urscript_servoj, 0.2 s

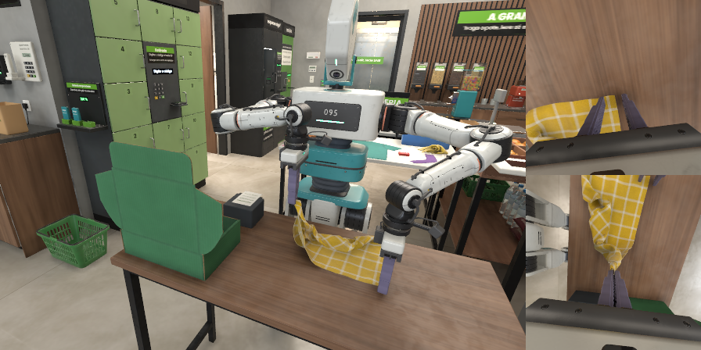R joints 87 18 -79 98 88 -101 168, 427 -33 170, 1 0 -100, 100 2 1, 2. L joints 89 45 -109 91 89 -70 -47, 495 259 16, 1 0 -100, 100 -5 1, 40. Torso joints 402. Base. Camera 1186 205 558, -85 -38 -36, -42 91 2
servoj([1.5157, 0.3192, -1.3705, 1.7087, 1.5385, -1.7553, 2.9325]) # right
rq_move(251) # right
servoj([1.5539, 0.7884, -1.9018, 1.5827, 1.5478, -1.2231, -0.8227]) # left
rq_move(175) # left
set_torso([0.402])
set_base([0.000, 0.000, 0.0000])

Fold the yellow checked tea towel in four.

servoj([1.5518, 0.7879, -1.9020, 1.5813, 1.5469, -1.2212, -0.8233]) # left
set_base([0.000, 0.000, 0.0002])
